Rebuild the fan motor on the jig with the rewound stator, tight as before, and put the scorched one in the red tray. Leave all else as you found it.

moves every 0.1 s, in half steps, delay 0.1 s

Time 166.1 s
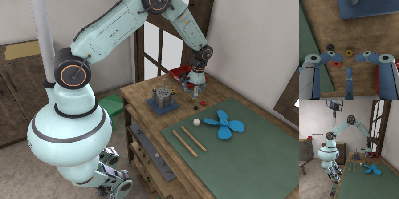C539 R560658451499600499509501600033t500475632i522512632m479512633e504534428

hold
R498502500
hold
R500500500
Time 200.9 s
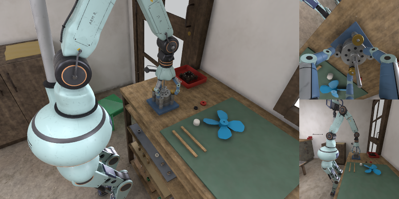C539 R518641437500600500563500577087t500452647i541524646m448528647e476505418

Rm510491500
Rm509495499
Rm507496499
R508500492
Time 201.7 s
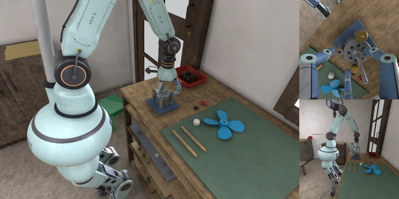C539 R524641438500600500563500577078t500452647i541524646m460521646e478507419

R505500540
R487500526m499501500
R476500507
R482500489
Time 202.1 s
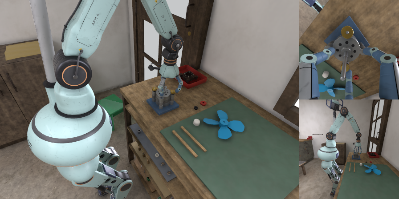C539 R523641443500600500563500577080t500452647i541524646m458524647e478507421

R489500478
R487500474
R481500473m503493500
R489500472m506491500
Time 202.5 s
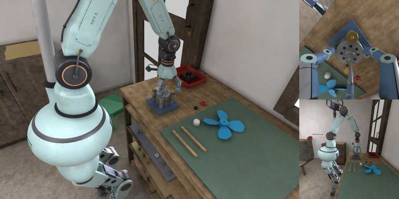C539 R520641439500600500563500578087t500452647i541524646m452533646e476506419

R503500476m510488500
R522500495m510489499
R532502517m504495500
R523502533m499501500
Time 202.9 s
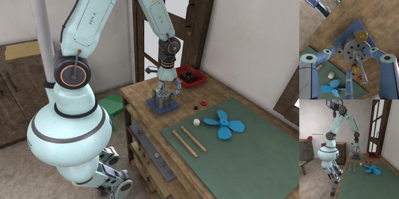C539 R524641438500600500563500577077t500452647i541524646m461520646e478507419

R505500540m497503500
R485500526m497503500
R476500507
R482498489
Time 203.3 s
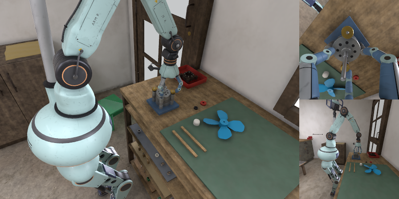C539 R522641443500600500563500577081t500452647i541524646m457525646e478507421

R489500478
R487500474m503495500
R481500473m504493500
R489500472m507490500
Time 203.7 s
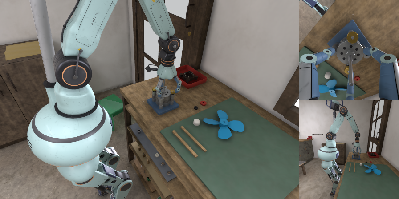C539 R521641439500600500563500578086t500452647i541524646m453534646e476506419

R503500476m510488500
R522500495m510488500
R532500517
R523502535m499500500
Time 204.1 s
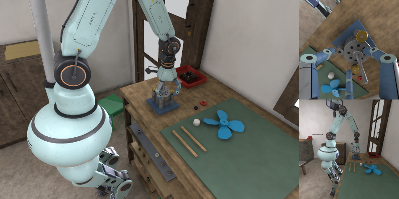C539 R524641438500600500563500577077t500452647i541524646m462520646e478507419

R505500540m497503500
R487500526m497504500
R476500507
R482500489
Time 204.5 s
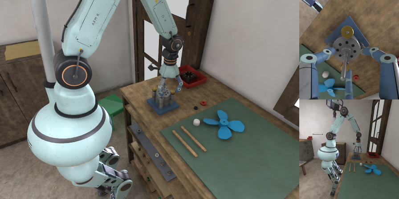C539 R522641443500600500563500577081t500452647i541524646m457525647e478507421

R489500478
R487500472
R481500471m503494500
R489500472m506490500
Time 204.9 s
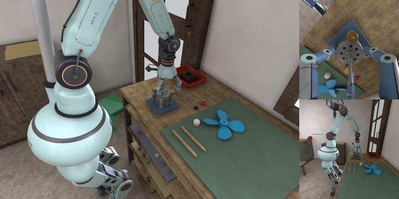C539 R520641439500600500563500578087t500452647i541524646m453535646e476506419

R499500474m509487500
R504500484m510486500
Rm504492500
Rm499500500
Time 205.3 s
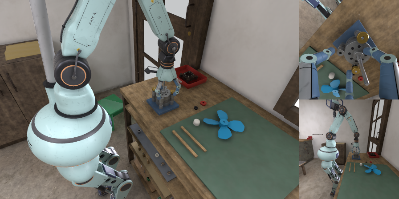C539 R520641435500600500563500577077t500452647i541524646m461520646e476506417

Rm497503500
Rt500506498i495497498m506499493
R498498500t500511492i490494491m511495488
R496492502t500512490i490494490m512494488
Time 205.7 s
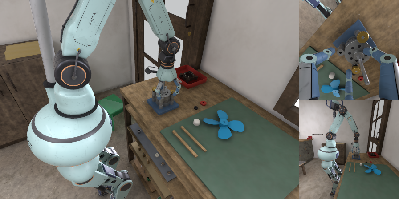C539 R520641435500600500563500577071t500455646i539523645m464520643e476506418

R496470502t500512488i499499501m504498494
R498446500t500503496i504502506m504498497
R502416500500498500500t500500499
R512398502500494500500t500498501
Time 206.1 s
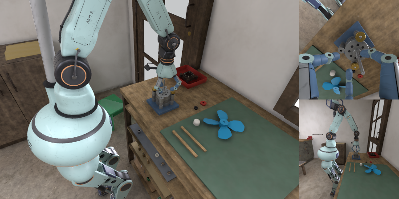C539 R520633436500600500563500578055t500467635i537521644m473516634e468501414

R546418507500488500500t500501498
R584452514500484502500t500502497
R609492517500478502500t500503498
R619516519500474500500
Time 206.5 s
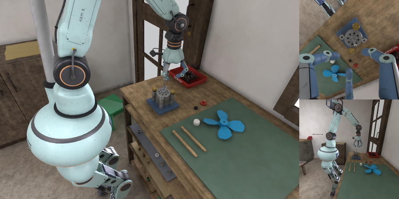C539 R535618438499600500553500585054t500468633i537521645m474515633e471502414

R617528519500474498500
R617530519500474498500
R617532517500476498500
R611538517500478498500t500500501
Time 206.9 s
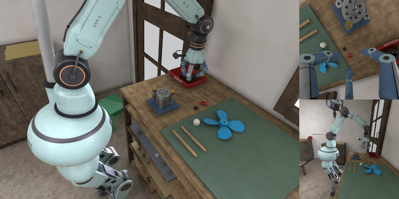C539 R561624443499600500536500593053t500469633i537521645m474515633e491516419

R590554513500482498500t500499503i495497499m503498498
R566572510500486498500t500498502i496498495m500500499
R536584507500490498500t500501499i490494488
R514588504500494498500i492496489
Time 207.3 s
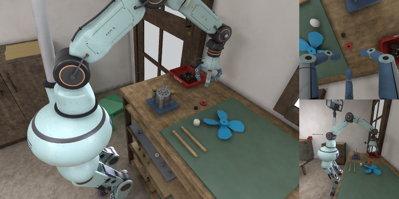C539 R575638445498600500526501597048t500468635i531518640m475514632e504532422

R502588500t500502498i498499495
R500586500i499499497
R500574500t500499501i499499499m503498499
R500554500t500499500m500500501
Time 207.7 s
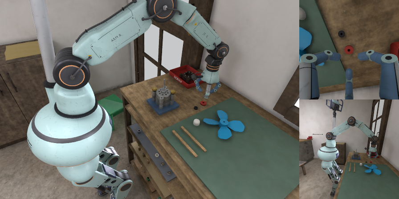C539 R576656445499600500525501597044t500469633i527515633m475515632e510541424

R498530500t500501499i498499498m502499499
R500510500t500505498i494497497m505497498
R500500500t500501500i500500499m499501501
Ri502501501m497502501
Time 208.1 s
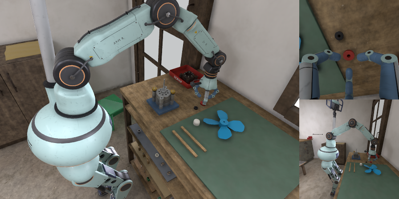C539 R575660445499600500525500597037t500472632i523513631m478513631e511543425

hold
hold
hold
R502514500
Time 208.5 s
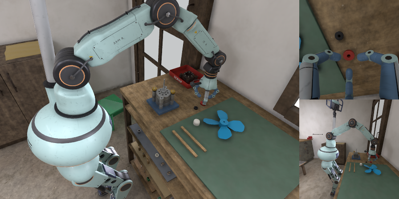C539 R575660445499600500525500597044t500470633i526515633m474515632e511543425

R502530500
R500536500
R500534500
R500520500
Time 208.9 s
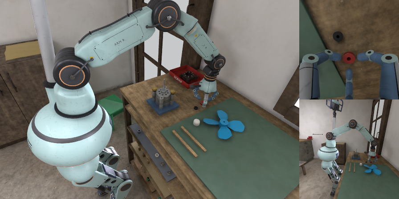C539 R576666445499600500525501597044t500470633i526515633m474515632e513548425

hold
hold
Rt500507500i495497500m505497500
Rt500513500i490494500m510494500
Rt500512500i490494500m510494500
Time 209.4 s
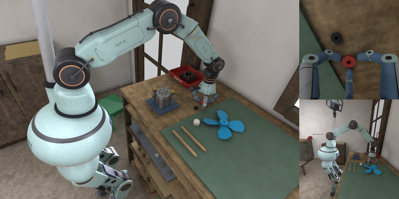C539 R576667445499600500525500597038t500474633i524514633m476514633e513548425

Rt500500499i498499500m502499500
Rt500498498i497499497m502499497
Rt500502496i494497495m505497495
R500496500t500504497i493496495m507496495
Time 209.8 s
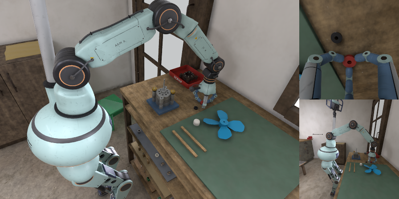C539 R576667445499600500525500597030t500477632i520511632m480512632e513548425

R500478500m506497497
R500454500t500505498i493496496m507496497
R498422498i493496497
R492398498
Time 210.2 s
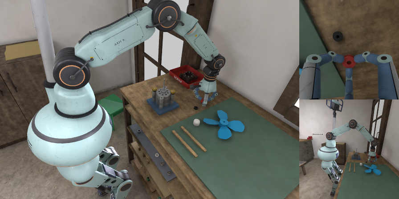C539 R576658445500600500525500597027t500478632i519511632m481511631e510542424

R468392499
R438402498
R412418496
R394436497
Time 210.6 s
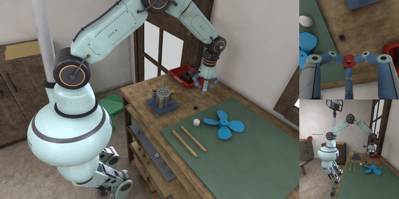C539 R564637444500600500525500597027t500478632i519511632m481511631e497523422

R384444495
R384446495
R386446495
R386448495i494495496m506496497
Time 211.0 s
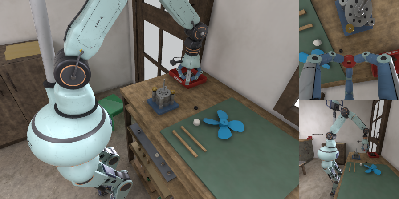C539 R542626443500600500525500597027t500478632i519511632m481511631e477506418

R392464497
R404484497
R442518498
R476546499
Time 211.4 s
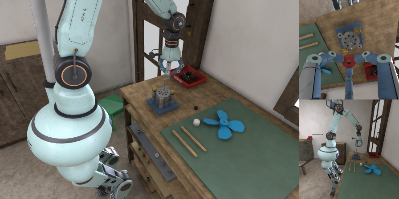C539 R520620442501600500525500597027t500478632i519510632m481511631e463499414

R496560500
R500558502
R500552500
R500542500
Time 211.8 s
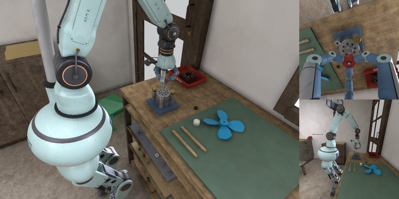C539 R519633442499600499525501597027t500478632i519510632m481511631e471503418

R500524500
hold
hold
hold
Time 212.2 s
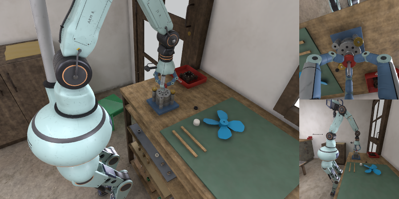C539 R519636442499600500525501597027t500478632i519510632m481511631e473504419

hold
Ri494495496m505495498
R500502500
R500504498
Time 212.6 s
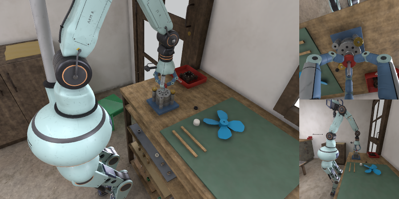C539 R519637442499600500525501597027t500478632i519510632m481510632e473504419

R500506498
R500508500
R500508500
R500506500
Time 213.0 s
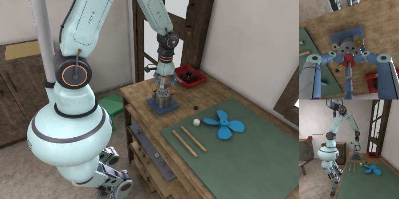C539 R519638442499600500525500597027t500478632i519510631m481510632e474505419

R500500500
hold
hold
hold
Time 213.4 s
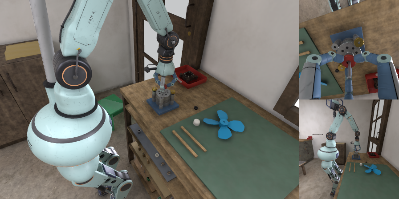C539 R519638442499600500525500597027t500478632i519510631m481509632e474505419

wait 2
R500500500
R500498500
R500496500
R498496500
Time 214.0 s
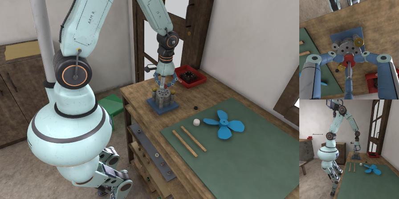C539 R519637442499600500525501597027t500478632i519510632m480510632e473504419

R498500500
R498504500
R500506500
R500508500t500506497i495495497m506496496
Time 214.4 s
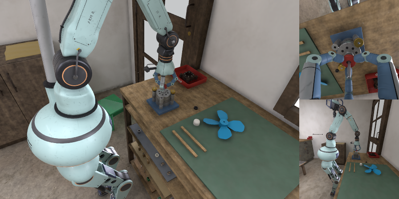C539 R519638442499600500525501597027t500478632i519510631m481509632e473504419

R500510500
R500498500
hold
hold
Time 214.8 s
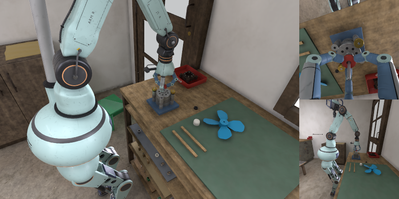C539 R519638442499600500525501597027t500478632i520509632m481510631e473504419

hold
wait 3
R500498500
R500496500
R502496500
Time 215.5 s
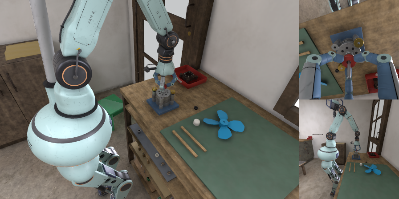C539 R519637442499600500525501597027t500478632i520509632m481510631e473504419

R504500500
R502504500
R500506500
R500508500m505496498
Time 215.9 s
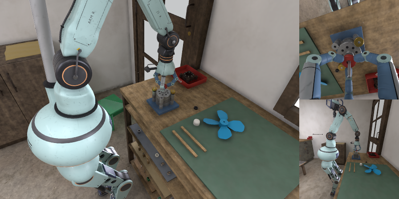C539 R519638442499600500525501597027t500478632i520509632m481510631e474505419

R500508500
hold
hold
R500512500
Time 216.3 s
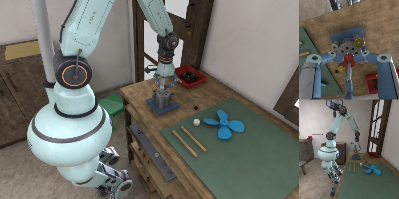C539 R519639442499600500525501597027t500478632i520509632m481510632e475505419

R500524500
R500520502
hold
hold
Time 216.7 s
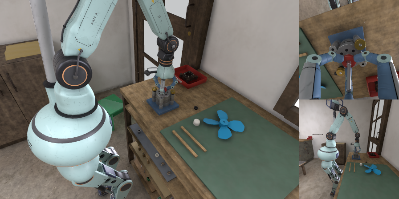C539 R519642442499600500525501597027t500478632i520509632m481510632e477507421

hold
R502498500t500503499i497498499m502498499
Rt500499500i499500500m501500500
R500496500t500498500i502501500m498501500
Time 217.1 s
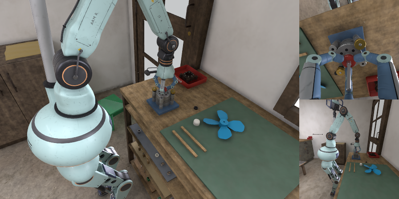C539 R519642442499600500525501597028t500477633i520510632m480510632e477507421

R498492498t500496500i504502500m496502500
R500470498
R500442500
R502410500i501502500m499502500
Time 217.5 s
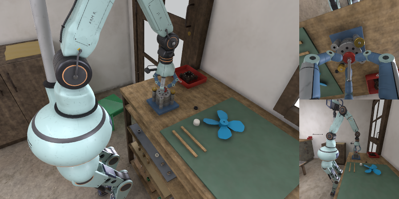C539 R519635442500600500525500597036t500473633i524511632m477512632e472504418

R512394498
R552436491
R594492485i500501500
R618530483
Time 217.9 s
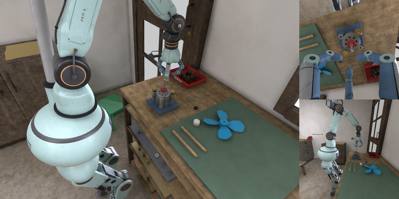C539 R533623440499600500525500597038t500473633i524513632m477513632e470502415

R620546483
R614554483
R606558483
R586572488
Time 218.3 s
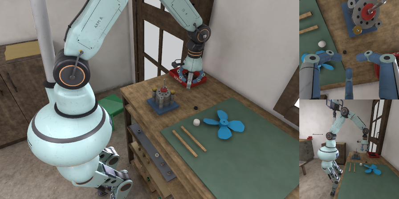C539 R554632437498600500525501597038t500473633i524513632m477513632e490515418

R560588490
R530594495
R510590500
R502578500
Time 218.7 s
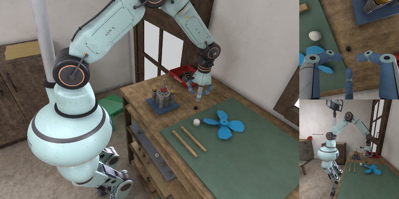C539 R563653436499600500525501597038t500473633i524513632m477513632e503529420

R500562500
R498536500
hold
hold
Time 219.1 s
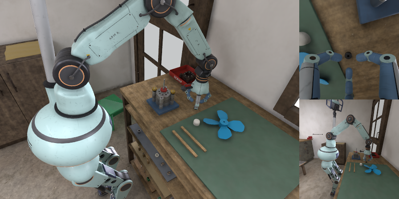C539 R563660436499600500525501597038t500473633i524513632m477513632e506533421

hold
hold
R504514498t500502500i498499500m501500500
R506530498t500504498i496498498m504498498
R504536498t500501500i499500500m501499500
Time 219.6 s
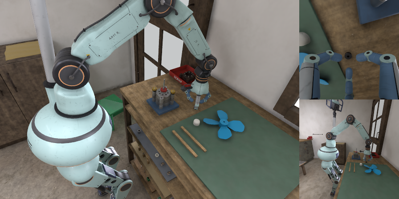C539 R563663436499600500525501597035t500475632i522513632m478513632e507536421

R500532500t500503499i496498499m504498499
R498520500t500499501i500500501m500500501
R500506500t500502499i496498499m503498499
Rt500500501i499500500m501500500
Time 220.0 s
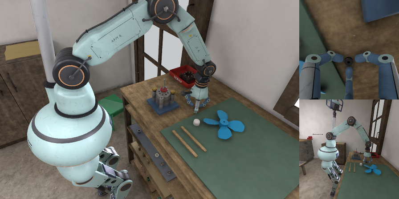C539 R563667435499600500525500597029t500476632i519511631m481511631e509538421

Ri501500501m499500501
Rt500505501i497498501m504498501
Rt500512500i491494501m509495501
Rt500512500i490494500m510494500
Rt500500499i498499499m502499499
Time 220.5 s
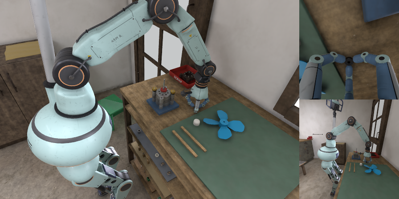C539 R563667435500600500525500597016t500485634i514508634m486508634e509538421

Rt500500497i496498496m503498496
Rt500503496i493496494m506497494
R500498500t500505497i493496495m507497495
R500480500t500505498m507497497
